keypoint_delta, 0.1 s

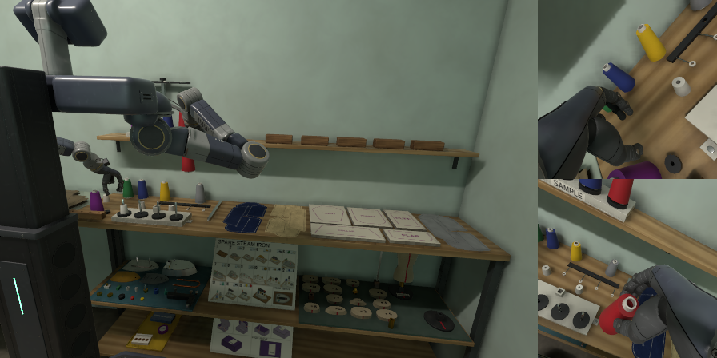R -316 195 1085, -25 97 3, 14 0 99, 31, tips 15 22 124, 23 68 125, 6 69 125, -11 43 56, -22 42 51. L -730 428 1251, -2 100 2, -37 1 -93, 47, tips 15 -16 125, 23 -77 126, 6 -78 126, -10 -41 64, -22 -40 58. Base. Camera 522, 1 27 96, 100 -3 0

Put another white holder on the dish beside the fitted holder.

R500500500502499515498499485t504534488i498483495m499483493r500500500l501500501 L465508536499499497507499503t500500500i500500500m500500500r500500500l501500501 B500500500
